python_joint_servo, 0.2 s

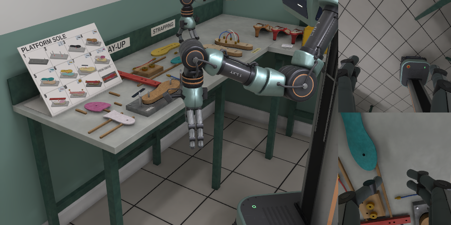R joints -1 59 81 61 -85 -138, 402 -578 920, -1 2 -100, -65 76 2, 45, tips 0 -32 145, 12 30 146, -12 31 146. L joints 25 16 90 16 -115 90, 527 333 972, 0 0 -100, 0 -100 0, 126, tips 0 75 145, 12 -74 147, -12 -74 147. Torso joints 816. Base. Camera 701 1359 1584, -9 -88 -47, -99 11 -2
right.servo_j([-0.021, 1.037, 1.416, 1.058, -1.482, -2.408])
right.gripper.move(0.045)
right.move_thumb(0.000, -0.032, 0.145)
right.move_index(0.012, 0.030, 0.146)
right.move_middle(-0.012, 0.031, 0.146)
left.servo_j([0.437, 0.280, 1.572, 0.281, -2.009, 1.572])
left.gripper.move(0.126)
left.move_thumb(0.000, 0.075, 0.145)
left.move_index(0.012, -0.074, 0.147)
left.move_middle(-0.012, -0.074, 0.147)
torso.move(0.816)
base.move(0.000, 0.000, 0.000)

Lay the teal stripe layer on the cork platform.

right.servo_j([-0.101, 1.152, 1.286, 1.207, -1.373, -2.532])
right.move_thumb(0.000, -0.033, 0.145)
right.move_index(0.012, 0.030, 0.147)
right.move_middle(-0.012, 0.030, 0.147)
left.servo_j([0.438, 0.279, 1.571, 0.280, -2.008, 1.571])
